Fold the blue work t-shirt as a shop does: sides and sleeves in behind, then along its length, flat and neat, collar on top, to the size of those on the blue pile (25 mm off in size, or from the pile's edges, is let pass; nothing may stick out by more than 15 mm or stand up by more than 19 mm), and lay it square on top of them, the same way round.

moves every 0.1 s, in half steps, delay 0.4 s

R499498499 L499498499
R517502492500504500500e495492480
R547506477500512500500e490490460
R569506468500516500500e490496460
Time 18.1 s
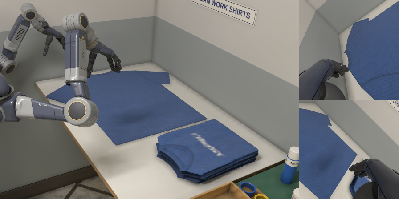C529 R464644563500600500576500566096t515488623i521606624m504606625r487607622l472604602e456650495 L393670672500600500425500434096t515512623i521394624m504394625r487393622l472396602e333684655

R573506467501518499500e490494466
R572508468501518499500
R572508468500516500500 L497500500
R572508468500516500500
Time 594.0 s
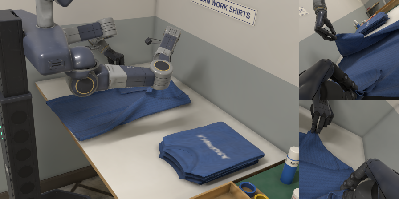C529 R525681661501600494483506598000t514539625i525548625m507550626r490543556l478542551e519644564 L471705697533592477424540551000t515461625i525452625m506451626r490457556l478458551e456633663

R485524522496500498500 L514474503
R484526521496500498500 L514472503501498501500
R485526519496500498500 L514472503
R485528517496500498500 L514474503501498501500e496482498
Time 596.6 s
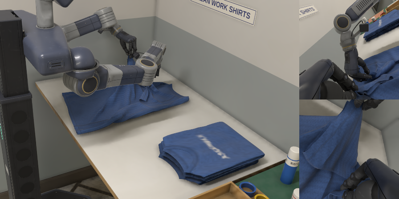C529 R513710680503598483483517597000t514539625i525549625m507550626r490543556l478542551e504653587 L486681702530594482419535548000t515460625i525452625m506451626r490457556l478458551e456619656

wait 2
R500506494503500500500
R502512490504500502500
R503518489506500500500
R503518489507500502500
R505518487507500502500
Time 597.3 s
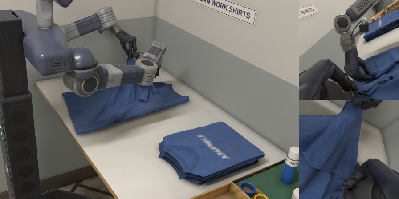C529 R513710680503599483483517597000t514539625i525549625m507550626r490543556l478542551e504653587 L486681702530594482419535548000t515460625i525452625m506451626r490457556l478458551e456619656

R503516489508500500500
R503516489510502502500
R502514490510502502500
R503510492510502502500
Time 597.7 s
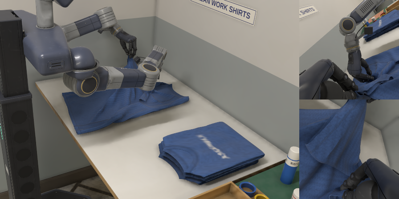C529 R514714678502599487483513598000t514539625i525548625m507550626r490543556l478542551e507656584 L486681702530594482419535548000t515460625i525452625m506451626r490457556l478458551e456619656

R502508493510502502500
R500506494508502500500
R500504494506500500500e505504490
R499502496503500500500
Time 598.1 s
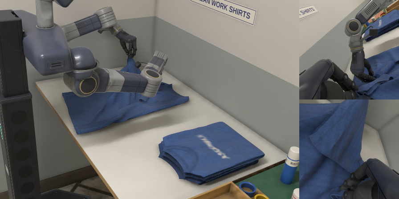C529 R515718677501600495484505599000t514539625i525548625m507550626r490543556l478542551e510662577 L486681702530594482419535548000t515460625i525452625m506451626r490457556l478458551e456619656

hold
hold
hold
Rt505537480i494484492m497483489r500500501
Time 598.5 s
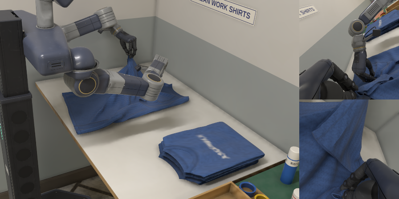C529 R515719676500600500485500599000t514539625i525548625m507550626r490543556l478542551e511663574 L486681701530594482419535548000t515460625i525452625m506451626r490457556l478458551e456619656

Rt503519491i498500499m499496495r500500503l501498502
Rt501496498i500514501m500512499r500498508l501497505
Rt501487499i501517500m499517499r500498506l501498508
Rt501483500i500517499m499517500r500499503l500499506
Rt500487501i499510499m500509501r500500502
Rt500496501i499503500m500502501r500500502
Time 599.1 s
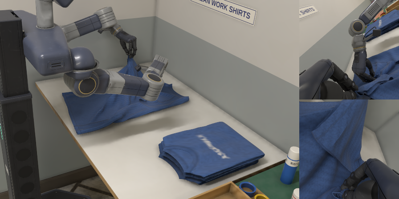C529 R515719676500600500485500599000t514540624i524551626m507552625r490542558l479541552e511663574 L486681702530594482419535548000t515460625i525452625m506451626r490457556l478458551e456619656

Rl500500501
Rr500500502
R497498500
R499498501
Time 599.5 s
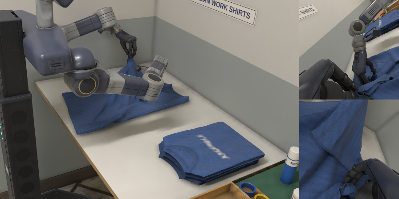C529 R515719676500600500485500599028t515525624i524569625m506569625r490541563l478539559e511663574 L486681702530594482419535548000t515460625i525452625m506451626r490457556l478458551e456619656

R498498504
R498498504
R497498506
R497498506
R497498503
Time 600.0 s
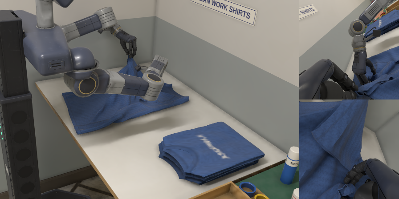C529 R515719677500600500485500599027t515526625i523568625m506568626r490541565l478539560e511663574 L486681702530594482419535548000t515460625i525452625m506451626r490457556l478458551e456619656

R499492501
R499480499503500500500
R499470496506502500500
R500466494506502500500
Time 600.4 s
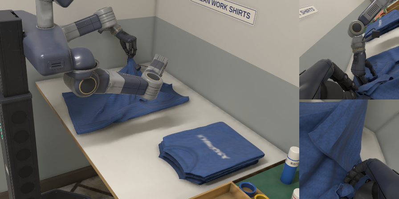C529 R515719678500600500485500599027t515526625i523568625m506568626r490541566l478539560e510663576 L486681702530594482419535548000t515460625i525452625m506451626r490457556l478458551e456619656

R500464494506502500500
R500464494506502500500
R502464490504502502500 L496502496
R503466483504504502500e513486479 L490508495
